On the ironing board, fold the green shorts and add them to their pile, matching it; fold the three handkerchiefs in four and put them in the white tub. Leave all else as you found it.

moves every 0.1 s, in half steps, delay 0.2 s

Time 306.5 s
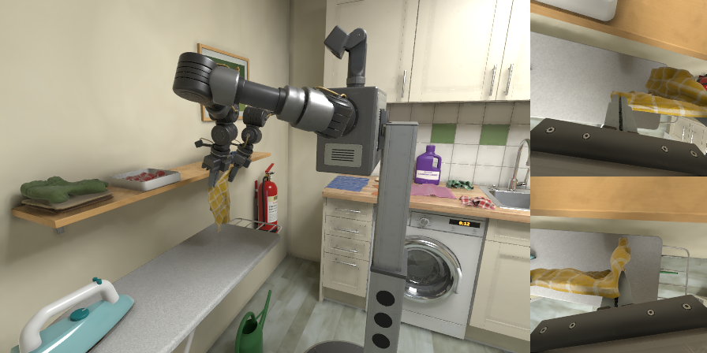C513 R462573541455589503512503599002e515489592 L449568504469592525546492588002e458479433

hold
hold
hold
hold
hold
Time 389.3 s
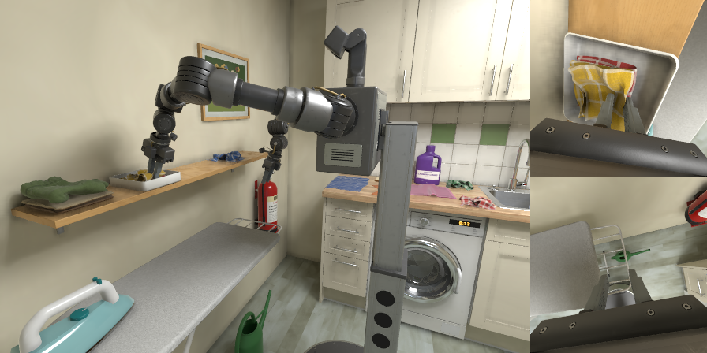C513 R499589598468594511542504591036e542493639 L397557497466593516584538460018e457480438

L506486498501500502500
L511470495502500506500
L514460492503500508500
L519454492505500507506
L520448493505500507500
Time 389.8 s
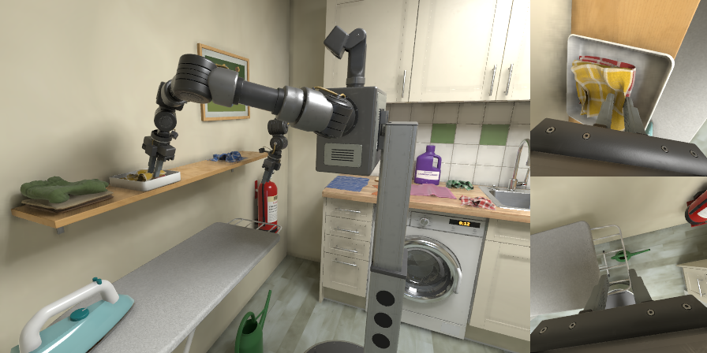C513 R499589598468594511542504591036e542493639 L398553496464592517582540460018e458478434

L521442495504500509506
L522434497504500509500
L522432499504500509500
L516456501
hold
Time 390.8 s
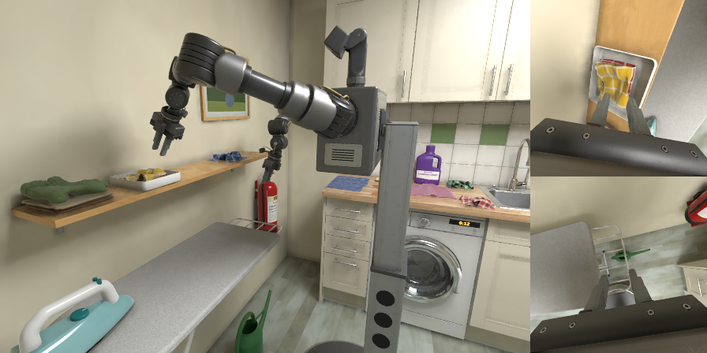C513 R499589598468594511542504591036e542493639 L405534495455587521578550463030e463470425

L494504502512468489500
L494506502514466488505
L493508500514466488500
L493508500514466488505
L494506499513466491500e497502510
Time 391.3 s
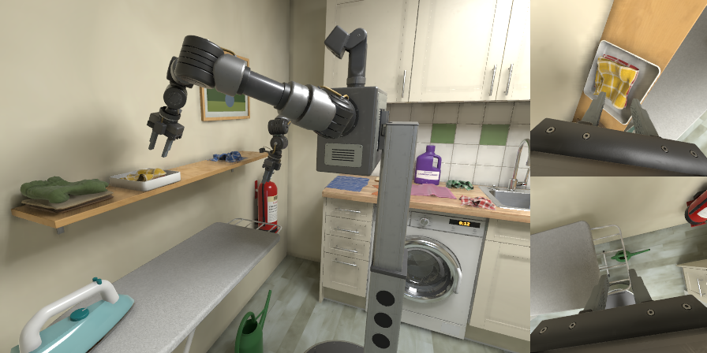C513 R499589598468594511542504591036e542493639 L404535495458588519589545489045e462471429

L494506499513468491505
L496506501514468488500
L496508501514468488505
L494510502512466489500
L494510502512466489503e498498511
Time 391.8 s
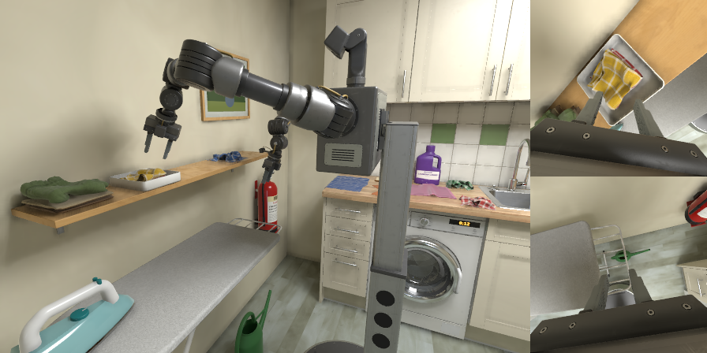C513 R499589598468594511542504591036e542493639 L402537495461590518591535522059e461473431

L496508501512468489500e498496511
L496508501510470490503e498500511
L497510502509470491500e498498514
L496510501507470493500e499494516
L496510501507470493500e498498514
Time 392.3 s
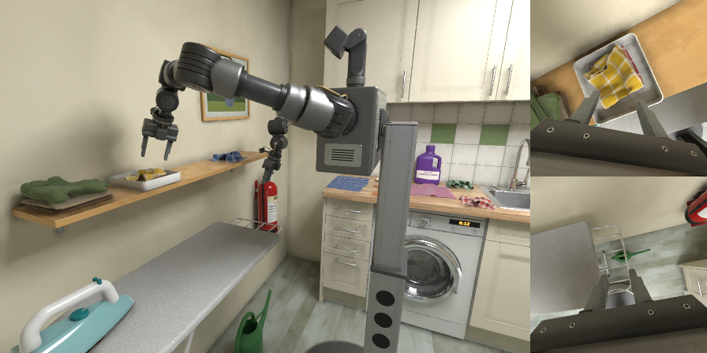C513 R499589598468594511542504591036e542493639 L401540495465592517583522552066e460473435

L496512501509470491505e495506513
L496514501509470491500
L496514501509470491503
L496514501509470491500
L497516502507470490500
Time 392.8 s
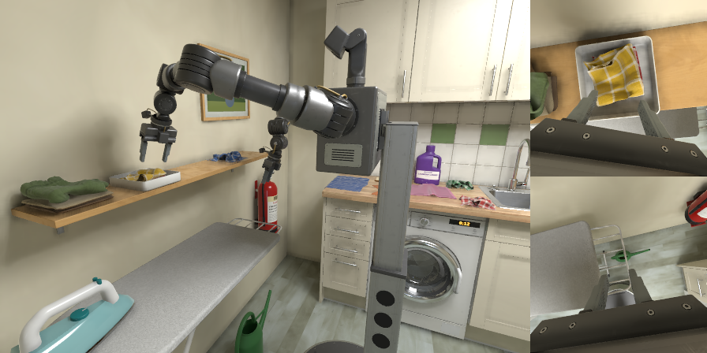C513 R499589598468594511542504591036e542493639 L399543495468594514566511574074e459474438

L495518503507470490500e496504515
L495518503509472491500e499498513
L495522503507482495500
L497526502502494499503
L494532502
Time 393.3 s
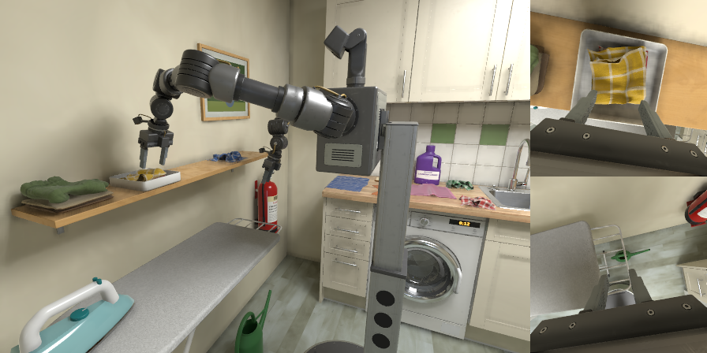C513 R499589598468594511542504591036e542493639 L398548496472595513544500590074e458476442

L494534502
L494534502
L497530502
L498524501500500500497
L498522501500500500509
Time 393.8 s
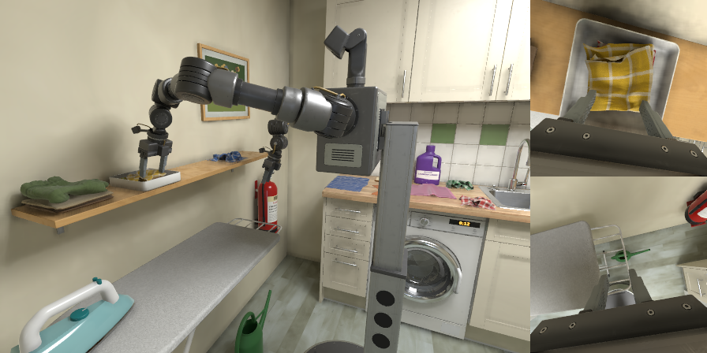C513 R499589598468594511542504591036e542493639 L396556497472595513543500590077e456481443

L500516500
L500512500
hold
L500504500
hold
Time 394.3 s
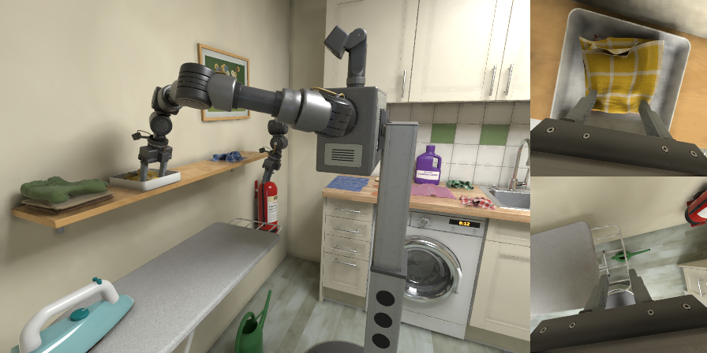C513 R499589598468594511542504591036e542493639 L396561497472595513543500590074e455483443

hold
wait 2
L500488497
L503472498
L503460498
L506458498501500502490
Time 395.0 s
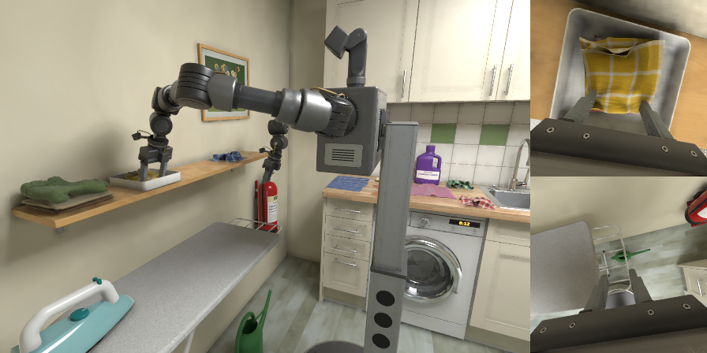C513 R499589598468594511542504591036e542493639 L396559497472595513543500590076e456482443

L512458499502500503492
L514456500503500505487
L520458501503500508500
L526458502504500509482
L531456505504500509500
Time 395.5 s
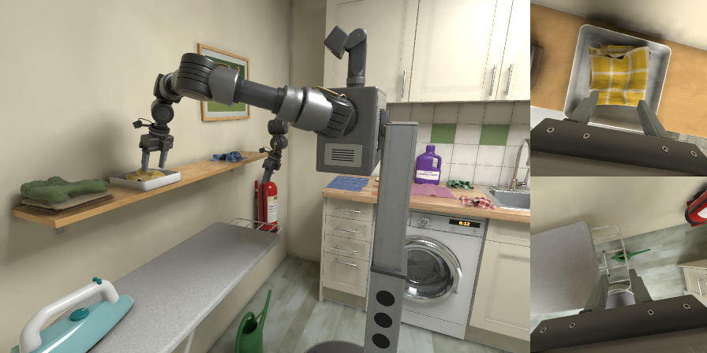C513 R499589598468594511542504591036e542493639 L399548496469594515543500590061e458476438

L531458505503500508500e514474475
L522474504502500503500
hold
L500500500500500500500
L497502500
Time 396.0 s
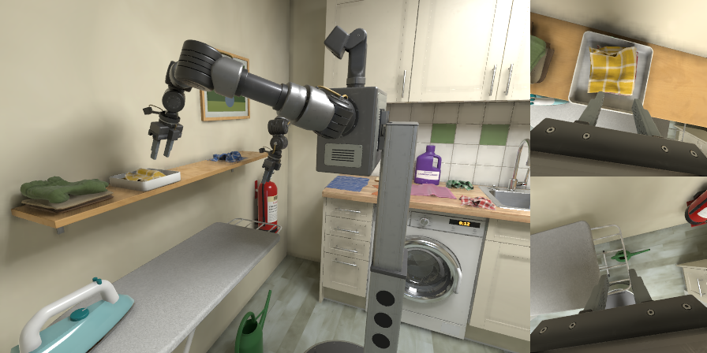C513 R499589598468594511542504591036e542493639 L406539497463591517543500590050e461471433

hold
hold
hold
hold
L502500499
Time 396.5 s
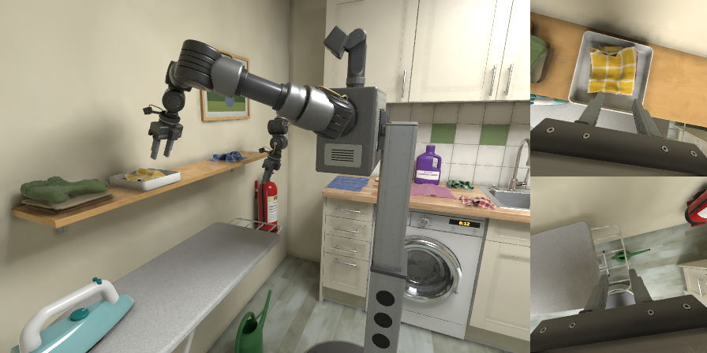C513 R499589598468594511542504591036e542493639 L405539497463591517543500590050e461472433

L502500499
hold
hold
hold
R502466503503500505500 L522494524501504502500
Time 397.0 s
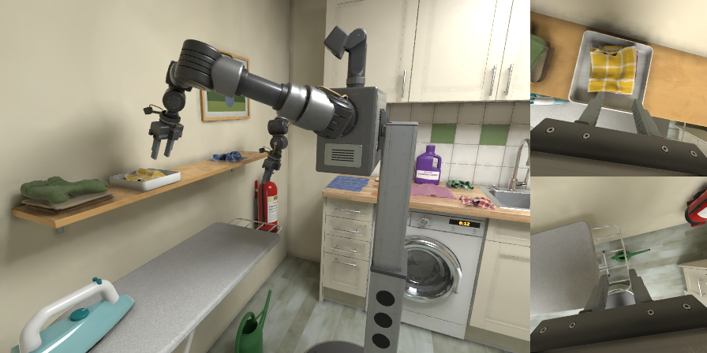C513 R499589598468594511542504591036e542493639 L406539497463591517543500590050e461472433

R504432509505500507500 L542488549501510502500
R504418512506500508500e516430498 L552486559501512502500
R505420514506500508500 L552486559501510502497
R504426512506502508500 L549488559502510503500
R499430513505502507500 L546490561502512503496
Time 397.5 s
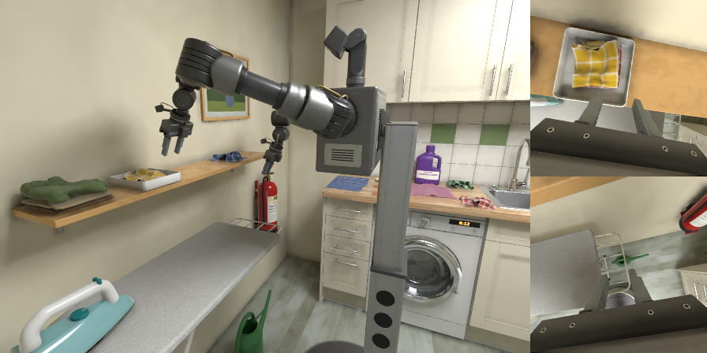C513 R500573600462591515542503591036e546481639 L415536509463591521549500587050e460469437

R498436511506500505500 L544494559501512502500
R498440514507500507500 L544494562503512500500e503484539
R498446514506500508500 L543494560504510502500
R499450516506502508500e523452494 L544494559502510503500
R499458516505502507500e521456492 L544496562501512502500
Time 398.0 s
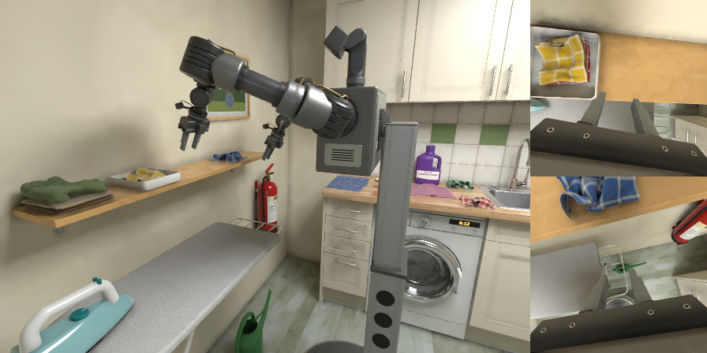C513 R499556604456588520542501591036e552468639 L427534525463589526558500581046e461466447

R496462515505500507500e520470498 L541498564501512502497
R492468516501500502500 L536500565501512502500
R487472519498500497500 L536500565501512502500
R483476524497500492500 L536502565501512502500
R477476526497500492500 L536502565503512500500
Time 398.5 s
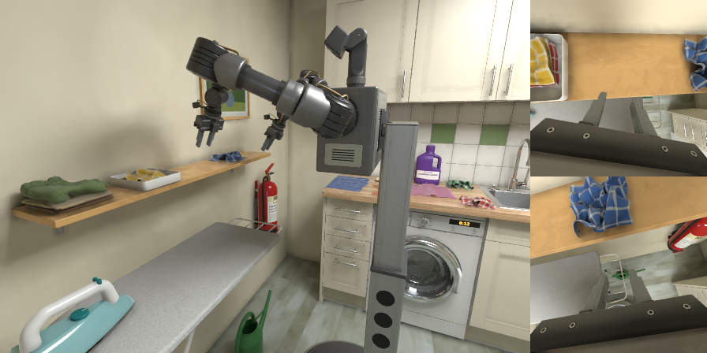C513 R498547608454586522543500590036e558461639 L437534542465588531567500575043e462464461

R471476528495500493500 L538500564503512500500
R466478529495500493500 L538500564501512502500
R461480532498500494500 L537504567501512502500
R457484536498500494500 L536506568501514502497
R453486538497500492500 L535506566503514500497
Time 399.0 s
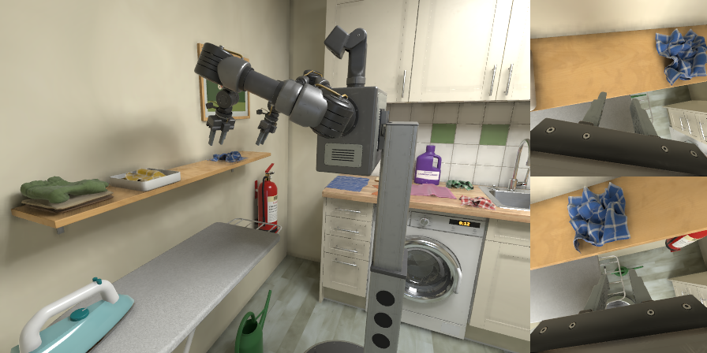C513 R489541616460590519543500590036e560461641 L447534560468587536575500567043e464465476

R450488540497500492500e482498488 L535504566503512500500e520500552
R447490540498500494500 L535506566501512502500
R452494536497500495500 L533506560501512502500
R472498522 L522504538
hold
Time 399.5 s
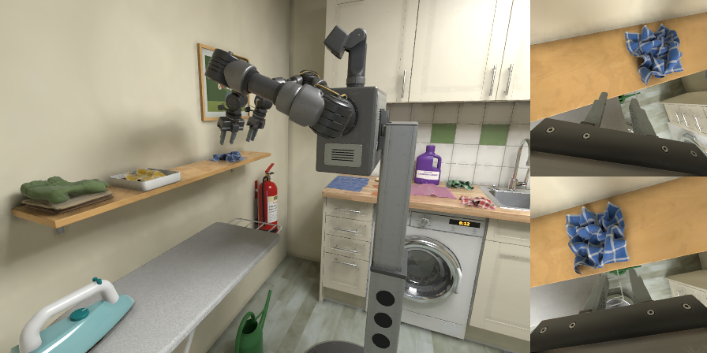C513 R476538626466593516543500590036e555462638 L456536578471587541582500557040e469466490

R499498498
L499498496
R499500498 L500502500
R496512508498500494500 L507514520500502500500
R492524516494500487500 L511528539499506498503
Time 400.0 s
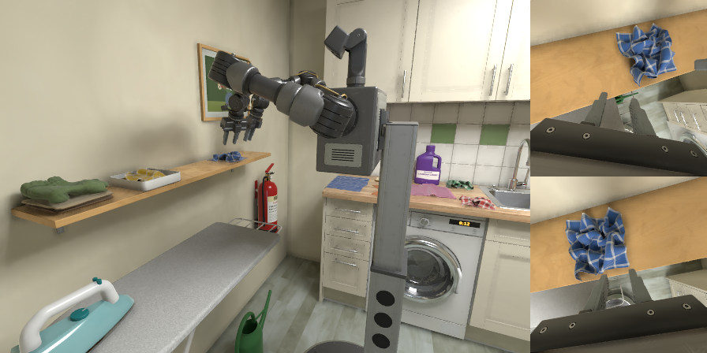C513 R475538627466593516543500590036e554462637 L457536580472587541582500557040e469467492

R488530518491500484500 L512536548499508498500
R487532516493500483500 L509536547499506498504
R489532513494500485500 L509536540498506501500
R491532509492500486500 L507534534500506500500
R495532506492500486500 L505532531499504498500
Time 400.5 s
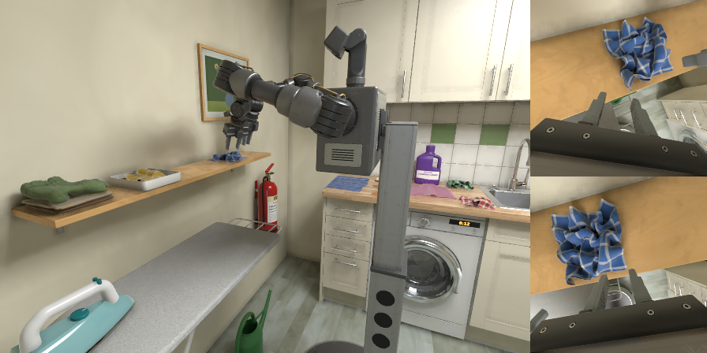C513 R472546631479597510543500590036e546467633 L459545591475587541585500552044e473473502

R495536506494500485500 L502532530496504498500
R493538507494500485500 L500534532
R493536507494500487500 L495532528497502500500
R495522503 L496522515
hold
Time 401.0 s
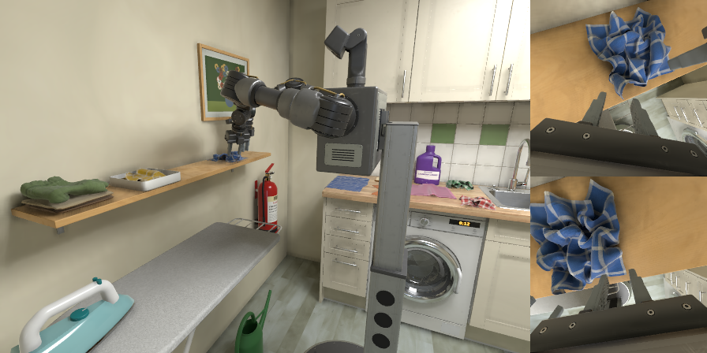C513 R470555633492600503543500590036e536474627 L459554599477589540587500549044e477480511

R502498496500500500500 L503498498500500500500
L503496498
hold
R498502501500500500497 L498502501
R500512497500498497500 L498512504
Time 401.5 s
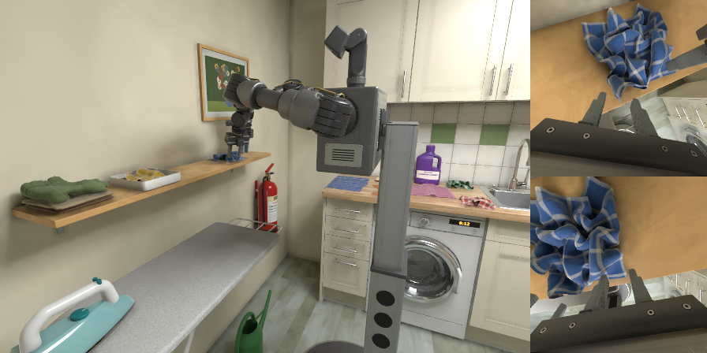C513 R470556632493600503543500590036e535475626 L459555600477589539587500549044e478481512

R505522489499496496500 L499520508
R506524488498496497497 L499522508
R504522492498496497500 L498520504
R502518496 L497516502
R500518497 L497514502
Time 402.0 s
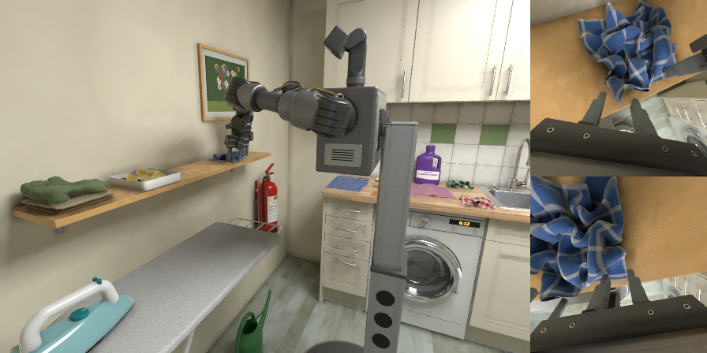C513 R471561631496600502540500592030e534478626 L459559601478589539587500549044e478484514

R500514500 L498510501
R500510500 L498506501
hold
L500502500
R500504500499500498496 L500502500500500500495
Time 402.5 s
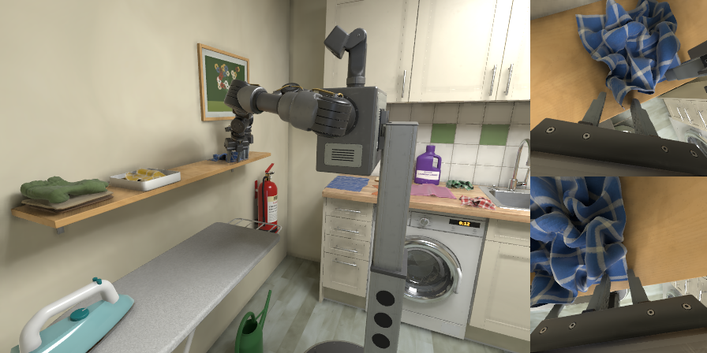C513 R471564631496600502540500592030e534479626 L458562602477589539587500549044e478486515

hold
hold
hold
R500504500500500500497 L500498500500500500495
hold
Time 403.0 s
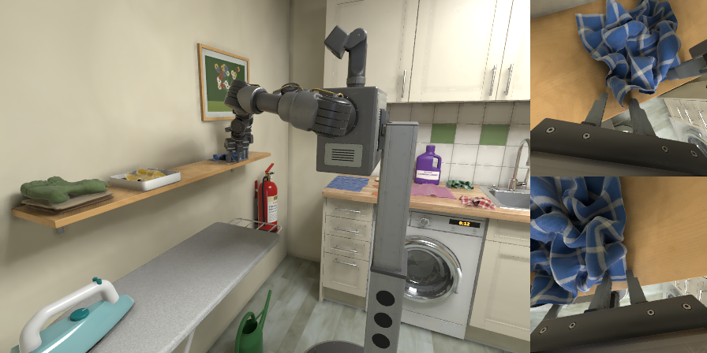C513 R471564631497600501540500592026e533480626 L458562602477589539587500549039e478486515

hold
R500504500500500500497 L498500501500500500495
hold
hold
R500504500500500500497 L500502500500500500495
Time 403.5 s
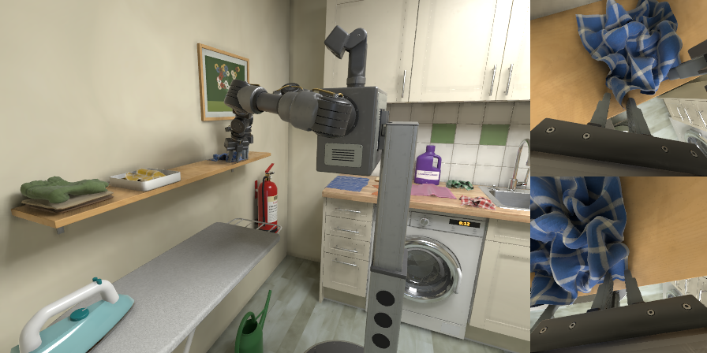C513 R471564631497600501540500592021e533480626 L458562602477589539587500549029e478486515

hold
hold
R500504500500500500497 L500500500500500500495
hold
hold
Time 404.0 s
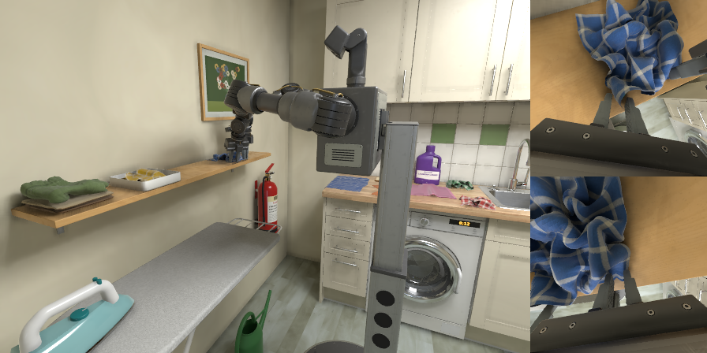C513 R471564631497600501540500592015e533480626 L458562602477589539587500549019e478486515

hold
R500504500500500500497 L498500501500500500493
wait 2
L500500500
R500504500500500500494 L500500500500500500494
R500504500500500500494 L500500500500500500494
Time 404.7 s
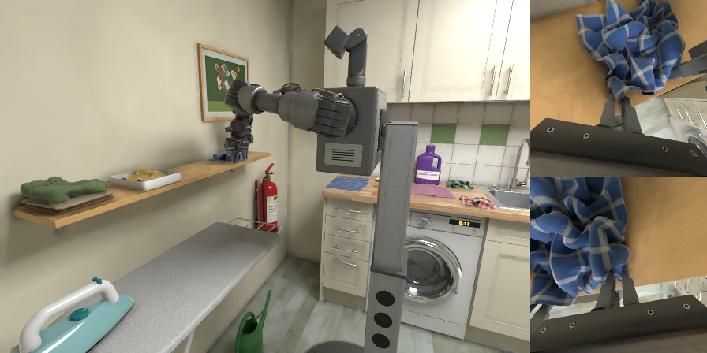C513 R471564631497600501540500592013e533479626 L458562602477589539587500549012e478486515

R500504500500500500495
hold
hold
hold
hold
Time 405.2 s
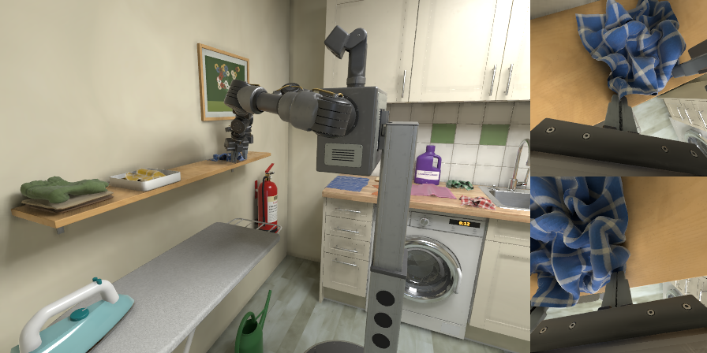C513 R471564630497600501540500592000e533479626 L458562602477589539587500549002e478486515

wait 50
L498500501
L496500501
hold
L498502501
hold
hold
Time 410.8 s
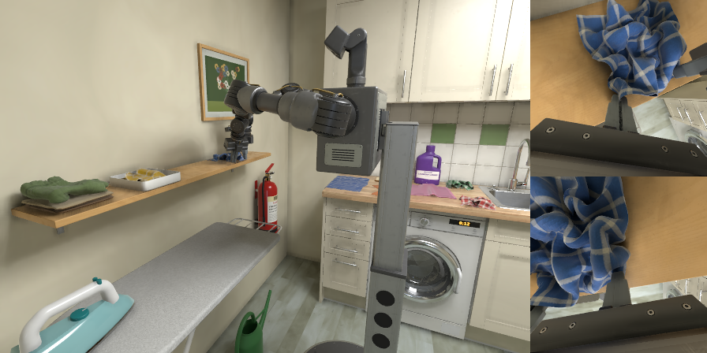C513 R471564630497600501540500592000e533479626 L458562602477589539587500549002e478486515

R501498502
R503490500500500500521
R503484498
R504482495500500500540
R506484491500500500540
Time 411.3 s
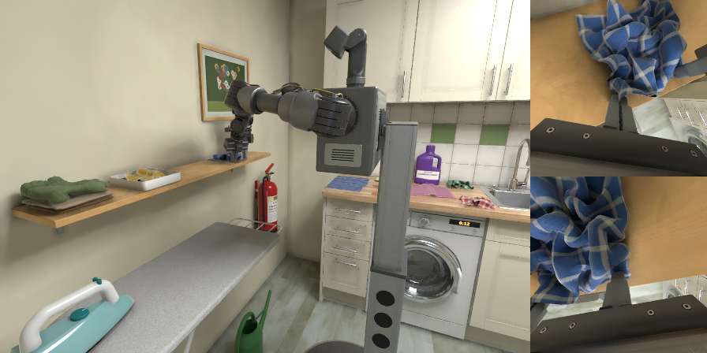C513 R471562631497600501540500592000e534478626 L458562602477589539587500549002e478486515

R505484489500500500529
R503490493
hold
hold
hold
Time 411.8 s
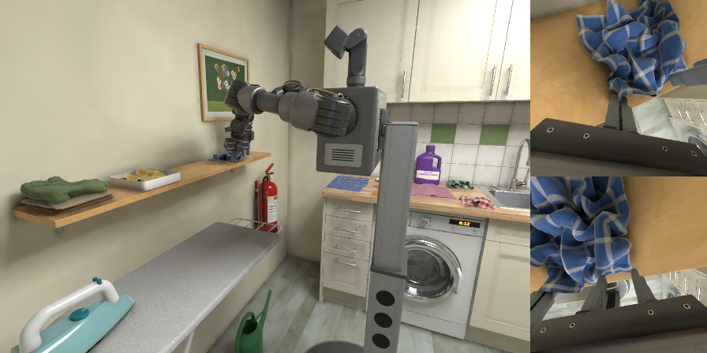C513 R472559629497600501540500592042e535476626 L458562602477589539587500549002e478486515

hold
R498502501500490500500
R498504504500478500500
R496506505500474500500
R496506505500476500500
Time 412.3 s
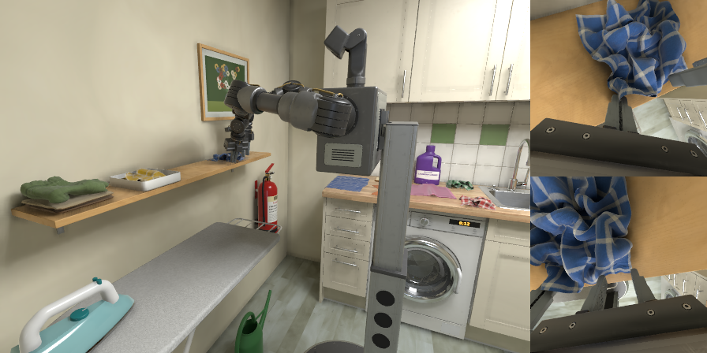C513 R472560629497600501533500594042e535476626 L458562602477589539587500549002e478486515

R497508502500476500500
R498510501500476500500
R498512501500486500500
R498514501
R498514501
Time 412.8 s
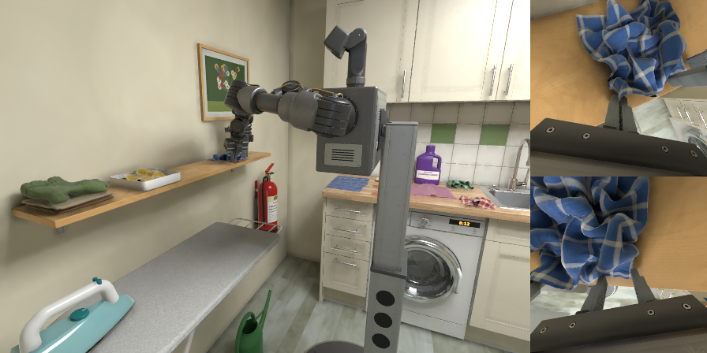C513 R471562630497600500513500599042e534477625 L458562602477589539587500549002e478486515

R498512501
hold
R500506500500500500497
R498506501500500500493
hold
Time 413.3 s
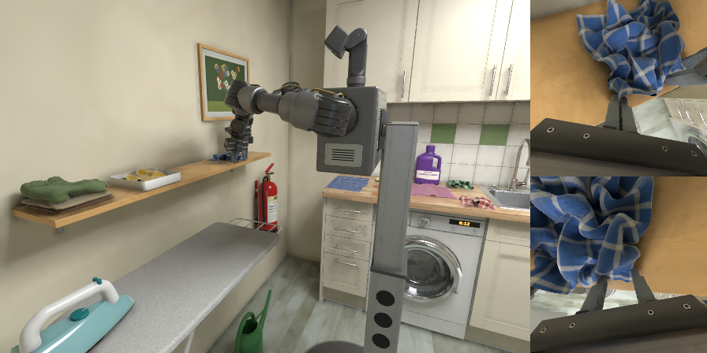C513 R471564630497600501513500599042e533478625 L458562602477589539587500549002e478486515

R500506500
R500506500500500500504
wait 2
R500506500500500500510
hold
R500506500499500498494
R500506500499500498490
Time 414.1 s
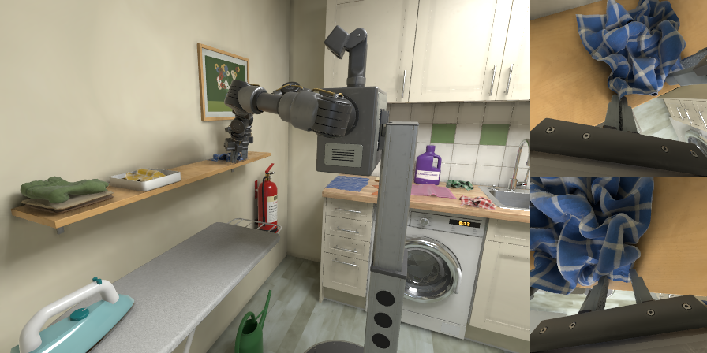C513 R470564630496600501513499599047e533478625 L458562602477589539587500549002e478486515

R500506500500500500490
R500506500500500500492
hold
hold
hold
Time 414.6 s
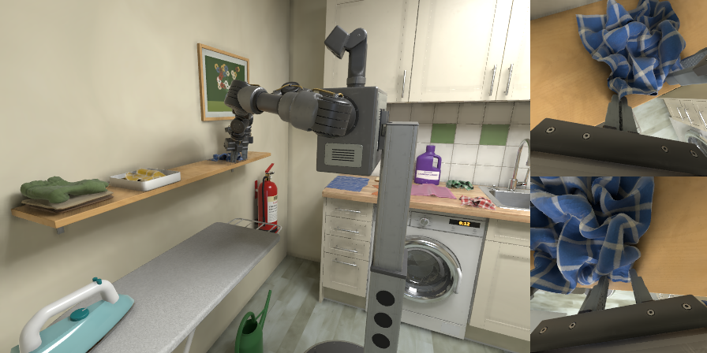C513 R470564630497600501513500599035e533478625 L458562602477589539587500549002e478486515

hold
R500506500500500500497
hold
hold
hold
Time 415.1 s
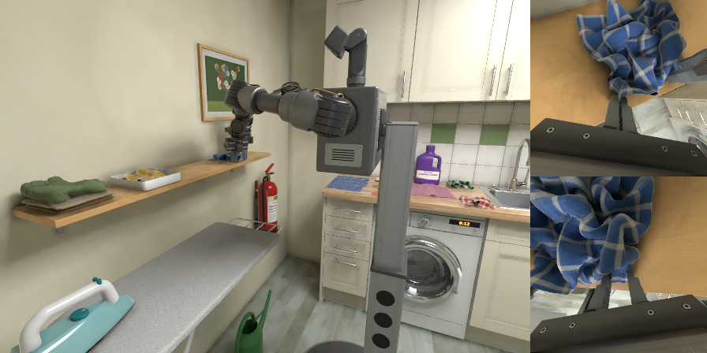C513 R470564630496600501513499599028e533478625 L458562602477589539587500549002e478486515

R500506500498500501496
hold
hold
hold
R500506500499500498496
hold
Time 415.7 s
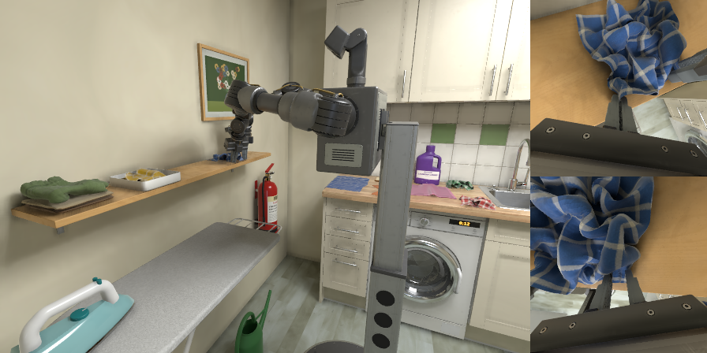C513 R470564630496600501513500599024e534478626 L458562602477589539587500549002e478486515

hold
hold
R500506500500500500496
hold
hold
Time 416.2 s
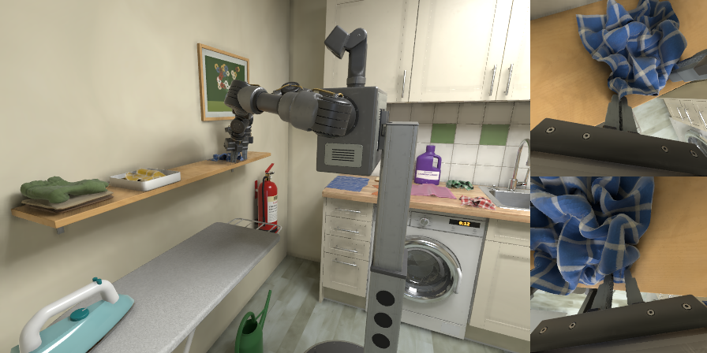C513 R470564631496600501513500599017e533478625 L458562602477589539587500549002e478486515

hold
R500506497500500500496
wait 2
R500506500
R500506500499502498494
R500506500499502498494
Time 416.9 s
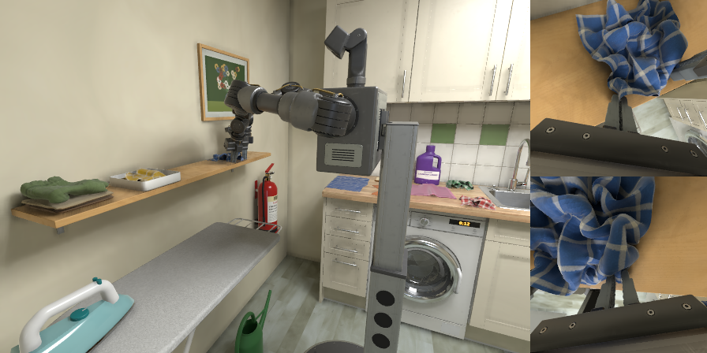C513 R470564630496600501513499599013e533478625 L458562602477589539587500549002e478486515

hold
hold
hold
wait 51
R507482503500504507500 L498480494502496499500
R511458505502510516500e552462542 L498460484502492499500
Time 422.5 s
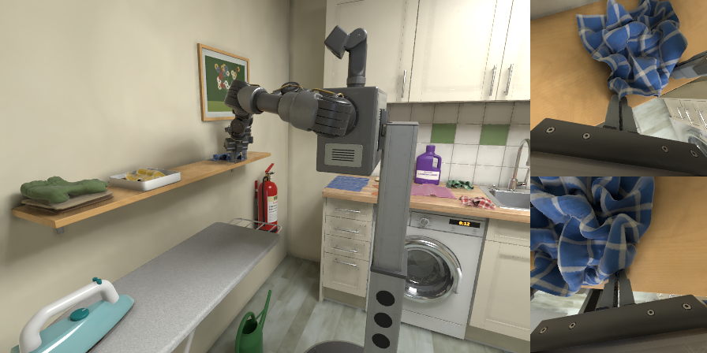C513 R470564630497600501513500599005e533478625 L458562602477589539587500549002e478486515

R514442502502514520495 L498448477503488500495
R515440494501514519500 L502448472503488500500
R515438487501512522500 L500444466504488499500
R511440480503508522500 L497444461506488501500
R505442472503506522500 L495446455506486501500
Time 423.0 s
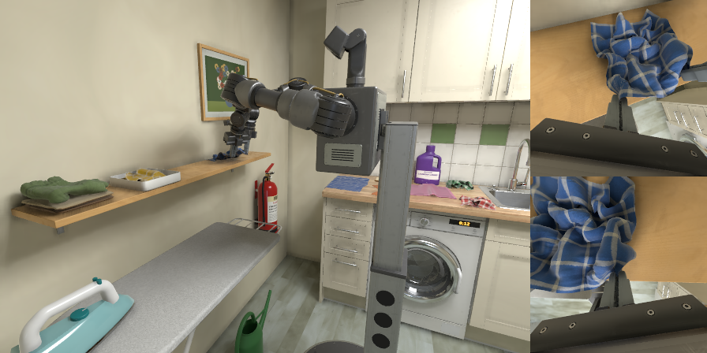C513 R473552630482598503523501597002e547469636 L458551597474588540583499556002e475478508

R502442462503508522500 L496446449506486501500e487454453
R503440452505508524500 L498444442506486501500
R504440443506508523500 L501442438504486502500
R503438434506508523500 L499438432504486502500
R500444434505506521500 L499442432504486502500
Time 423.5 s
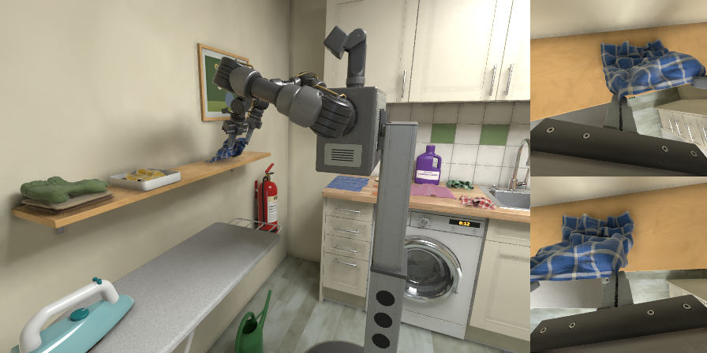C513 R475536621462592508529503596002e557461639 L457536583468585541575497566002e471466494

R499466457502504513500e503472483 L498464455
Re500486490 L498488484500496500500
hold
L499504508500500500500
L499502506
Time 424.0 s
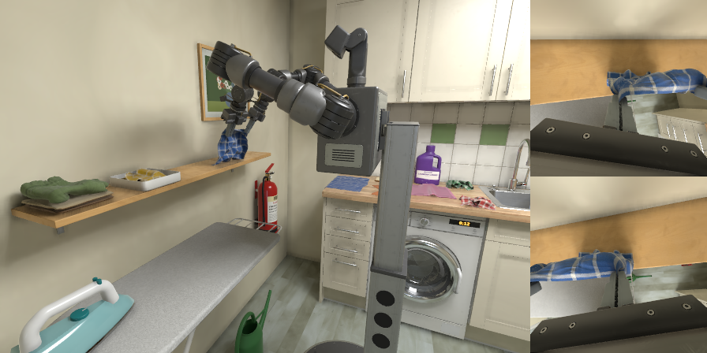C513 R475526609451586513533505594002e558456636 L457526572463584540569496572002e470461486

hold
hold
R501496492
R501498494
R499500498
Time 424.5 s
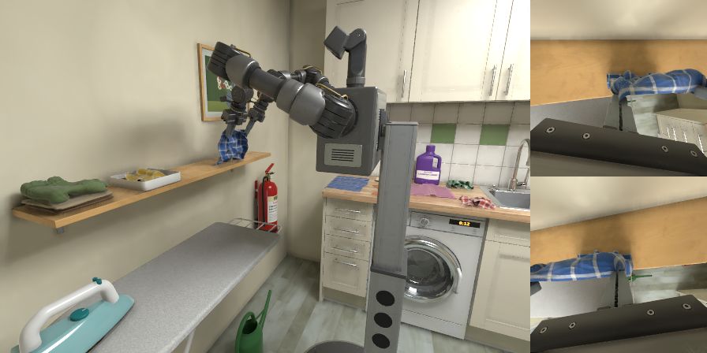C513 R475527610451586512533505594002e558456636 L457526572463584541570496572002e470461486

hold
R501500502
hold
hold
R508500460501500502500 L509502461
